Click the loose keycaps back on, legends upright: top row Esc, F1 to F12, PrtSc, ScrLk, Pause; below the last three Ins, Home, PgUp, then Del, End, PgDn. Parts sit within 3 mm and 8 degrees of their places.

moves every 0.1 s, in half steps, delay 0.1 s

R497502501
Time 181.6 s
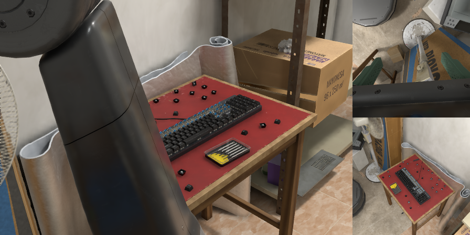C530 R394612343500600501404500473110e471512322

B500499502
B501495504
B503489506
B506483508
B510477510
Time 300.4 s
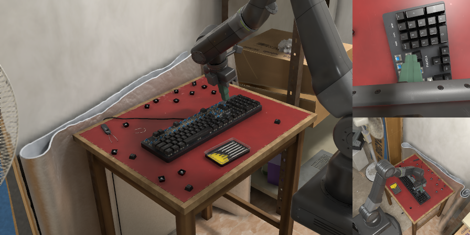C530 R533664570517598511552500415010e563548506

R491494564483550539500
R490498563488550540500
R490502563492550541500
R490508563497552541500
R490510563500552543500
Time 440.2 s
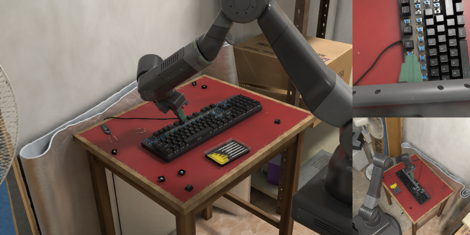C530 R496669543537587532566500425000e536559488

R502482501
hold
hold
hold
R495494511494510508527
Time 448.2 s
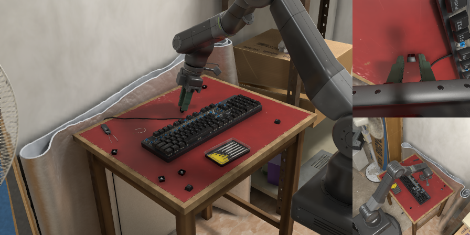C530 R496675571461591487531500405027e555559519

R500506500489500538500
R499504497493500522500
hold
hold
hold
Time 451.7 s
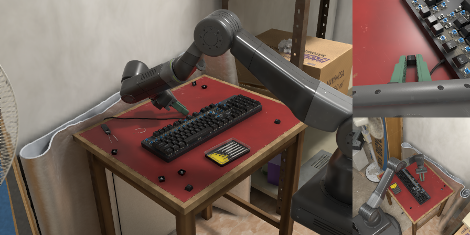C530 R498676568567571521530500405018e522586508

R503500499500500500509
hold
hold
hold
hold
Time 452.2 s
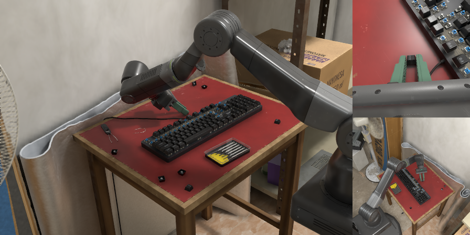C530 R498676568567571521530500405027e521587508

hold
hold
hold
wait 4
R504498501497500512500
R508498503493500524500
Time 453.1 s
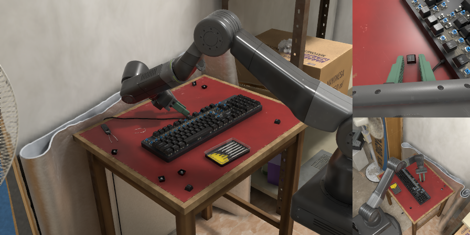C530 R499676568567571521530500405027e522587508

R512498503489500538500
R513498502485500548500
R511494502486502543500
R508496503489502531500
R502498501495500518500
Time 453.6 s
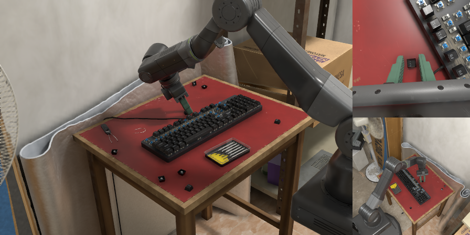C530 R501676568538592512530500404027e533571509

R503498499
hold
hold
R501500498500500500486
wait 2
R503498499
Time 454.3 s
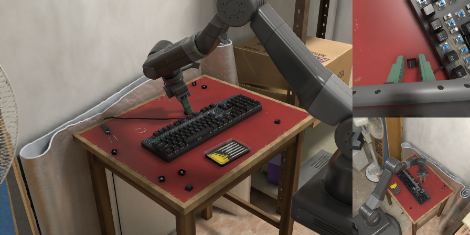C530 R501676568533594511530500405024e536569509

hold
hold
hold
R501492498500500500497
R503484499
R512472501500496500500
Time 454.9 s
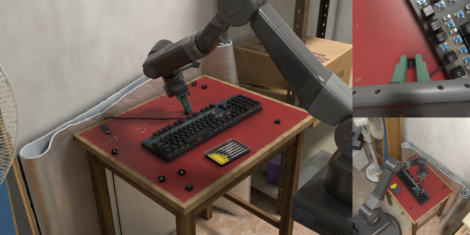C530 R501674568533594511530500405015e537568509

R527460503500488500500
R552448505500476500500
R575444507500464500500
R593464509500456500500
R593490509500456500500
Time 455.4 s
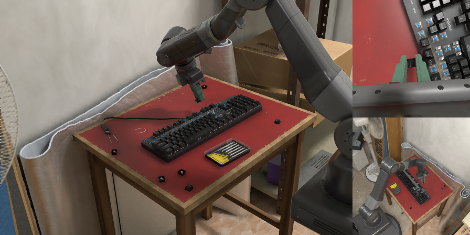C530 R516663570529594519553500415015e550554504

R570510506500468500500
R541518503500482500500
R519514501500492500500
R506504499
hold
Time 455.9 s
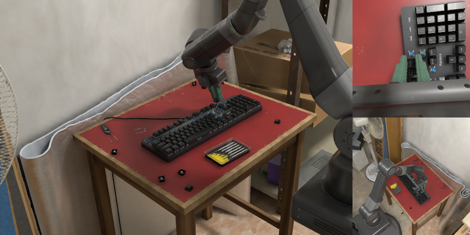C530 R527666571526594523566500425015e556551504

hold
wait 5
R499506497500498500500
R499512497
R501514498
R503510499
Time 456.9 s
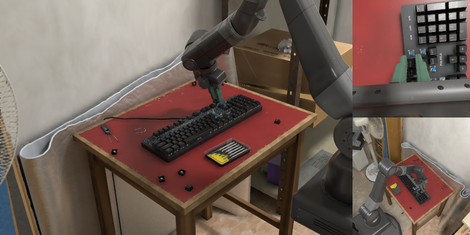C530 R526668571526594523567500426015e555552505

hold
hold
R501500498
hold
R500500500500500500503
hold
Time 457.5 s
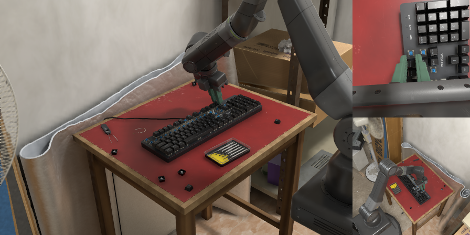C530 R527669571526594523567500426015e554552505

R501498498
R501496498
R501492498
R503492499
R503492499
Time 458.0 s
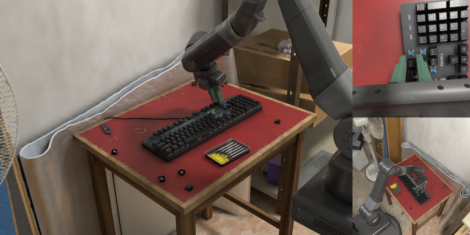C530 R526668571526594523567500426018e555552505

hold
hold
hold
R501498498500500500482
hold
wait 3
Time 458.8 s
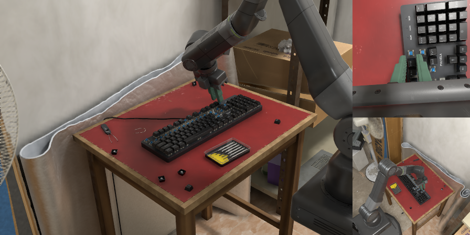C530 R527668571526594523567500426006e555551504

hold
R501502498
R501506498
R500512500
R500518500
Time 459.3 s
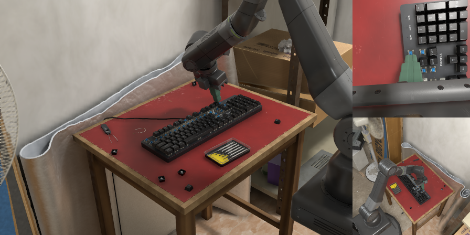C530 R527669571526594523567500426000e554552505

R503520499
R503522499
R503518499500500500500
R503508499
R503496499
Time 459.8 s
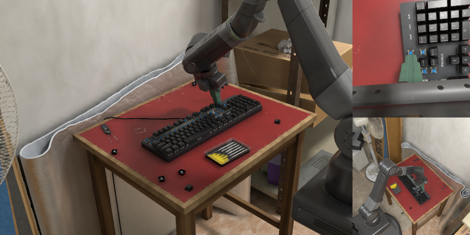C530 R527670571526594524567500426000e554552505

R503486499
R501480498
hold
hold
hold
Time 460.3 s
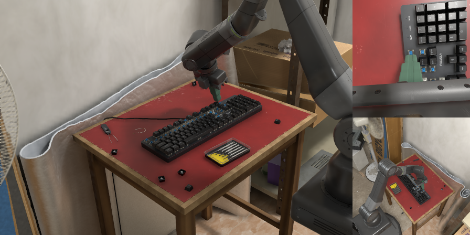C530 R527667571526594523567500426000e555551504

R524490489501496498527
R549482477504490498500
R580480462505484496500
R604488449506480494500
R616496445507478493500
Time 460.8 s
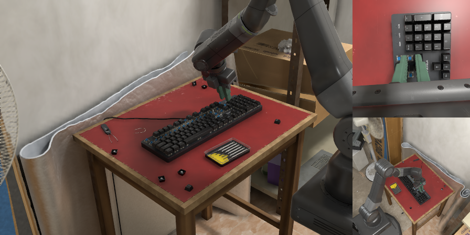C530 R539664565526593528573500432027e566543497

R619506444509478494500
R617516446509478494500
R610524446509478494500
R588528455506482494500
R560526468503488495500
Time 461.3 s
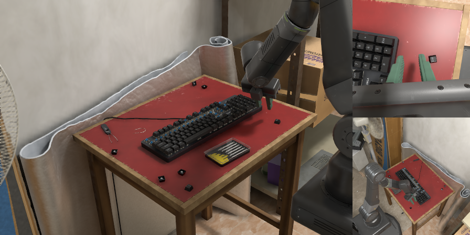C530 R569668551524588540586501448027e580536491

R530516484
R511506495500498500500
hold
hold
R500510500500498500500
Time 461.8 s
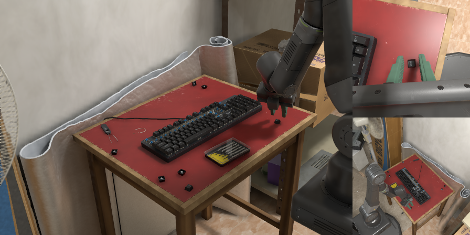C530 R575671548523588542588500452027e581536493

R500522500500496500500
R500524500500496500500
R498520499500496500500
hold
R500504500
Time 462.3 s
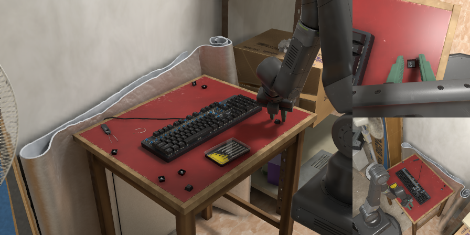C530 R574676548522588543589500455027e578539499

hold
hold
R501498498500500500486
hold
hold
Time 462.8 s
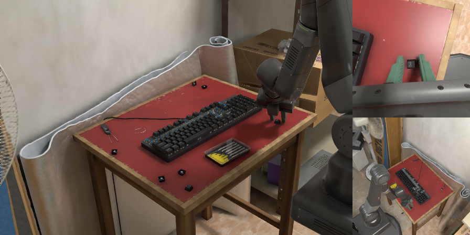C530 R574676548522588542589500455024e578539499

R500500500
R500498500
R500492500
R497484501
R485472504502504501500
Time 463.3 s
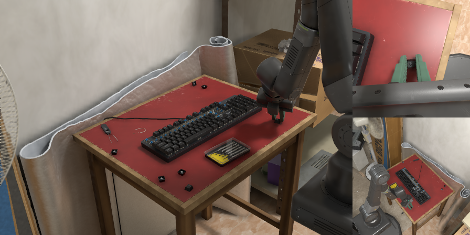C530 R574674548522588542589500455016e579538497

R466464511502508501500
R433456518500514500500
R405452523500520500500
R390462525498524499500
R386474527498528499500
